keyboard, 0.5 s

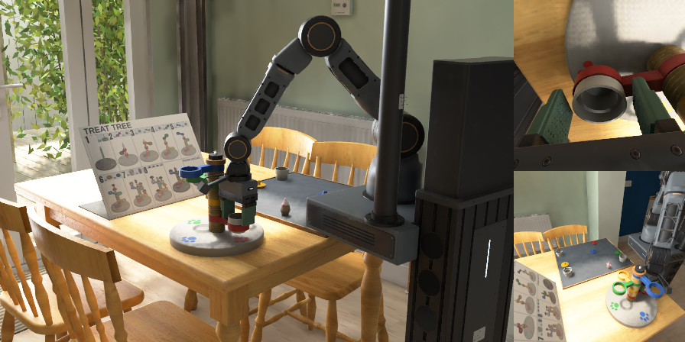R -48 503 1444, 0 100 0, -68 0 73, 69. Base. Camera 592, 0 25 97, 100 0 0

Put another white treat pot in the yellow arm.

> d21 r72 w16 e2 j1
